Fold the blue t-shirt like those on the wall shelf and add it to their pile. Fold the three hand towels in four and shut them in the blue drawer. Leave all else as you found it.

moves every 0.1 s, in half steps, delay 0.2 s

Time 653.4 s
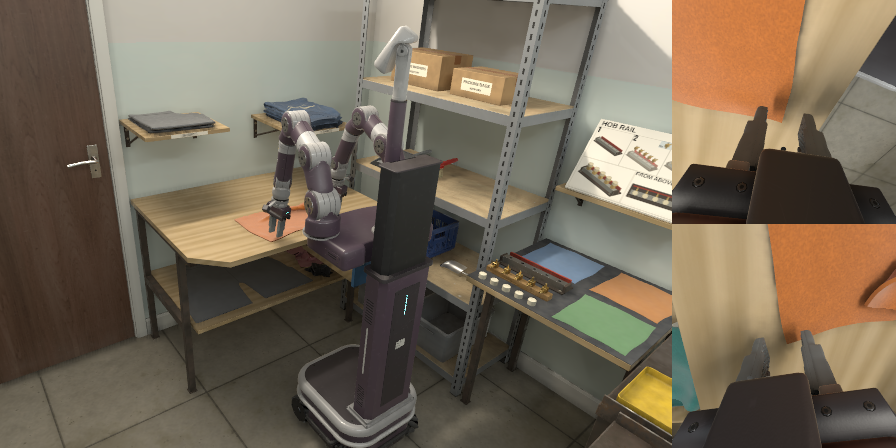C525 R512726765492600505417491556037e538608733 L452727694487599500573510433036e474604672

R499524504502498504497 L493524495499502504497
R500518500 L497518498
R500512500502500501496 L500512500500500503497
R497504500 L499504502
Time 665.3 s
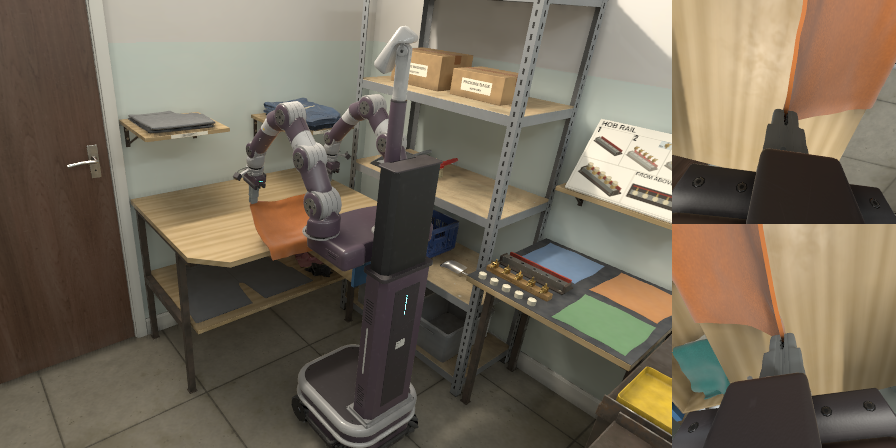C525 R501697768492599510438487578003e542596722 L426698709492599510562513422002e467595664

R462522549 L463520552503500502500
R463520548 L464520550
R469516540 L472516539
R479510526 L479508526
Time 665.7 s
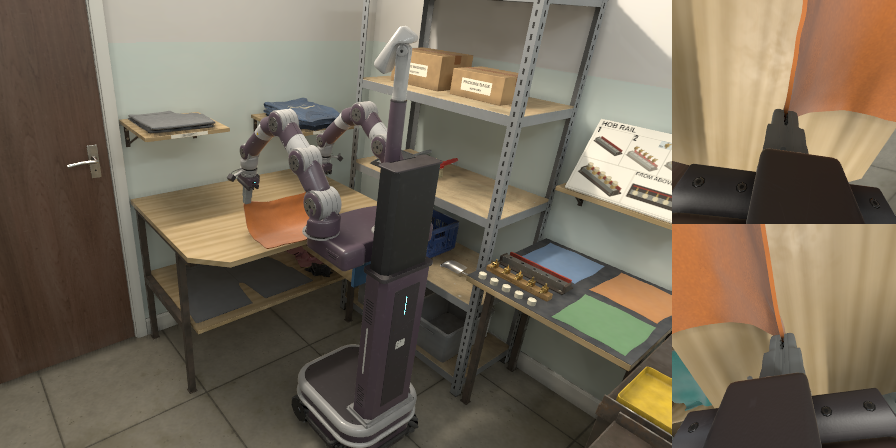C525 R492702778491599511439486578003e535604730 L418703720492599511561514422002e461604671

R489502512503500502500 L489502512
R499498502
hold
hold
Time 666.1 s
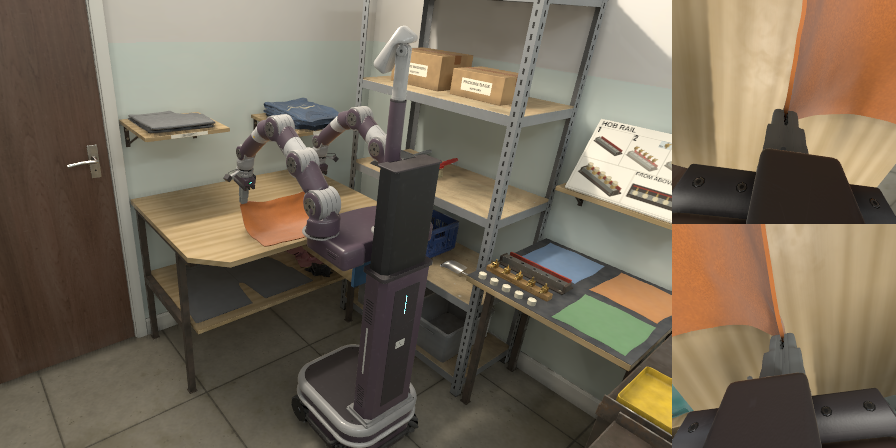C525 R489704782490599512439484578003e533608732 L415704723491599512561515422002e459607674

hold
hold
R513498485497500498500 L513498485
R526498467495500497500 L525498469496500499500
